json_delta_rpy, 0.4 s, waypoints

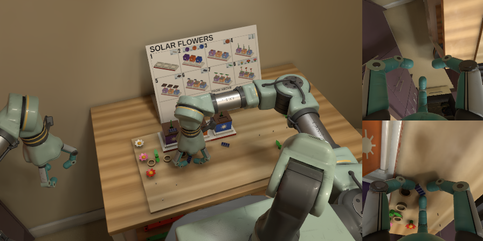R 460 -7 14, 0 0 -100, -99 16 0, 28, tips 0 -25 132, 15 9 133, -21 12 133. L 447 387 146, 0 -1 -100, 30 -95 1, 42, tips 0 29 133, 25 -14 133, -25 -14 133. Base. Camera -115 177 847, 66 -18 -73, -29 -96 -3

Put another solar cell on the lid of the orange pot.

{"right": {"position": {"x": -0.1, "y": 0.0, "z": 0.1}, "grip": 0.16, "thumb": {"thumb_x": 0.0, "thumb_y": -0.1, "thumb_z": 0.0}, "index": {"index_x": -7.2, "index_y": -4.6, "index_z": 0.2}, "middle": {"middle_x": -0.5, "middle_y": 0.0, "middle_z": -0.1}}, "left": {"thumb": {"thumb_x": 0.0, "thumb_y": 0.3, "thumb_z": 0.8}, "index": {"index_x": 0.6, "index_y": -0.5, "index_z": -0.1}, "middle": {"middle_x": -0.5, "middle_y": -0.5, "middle_z": -0.1}}, "base": {"forward": 0.1, "left": -0.1, "turn_left": 0.0}}
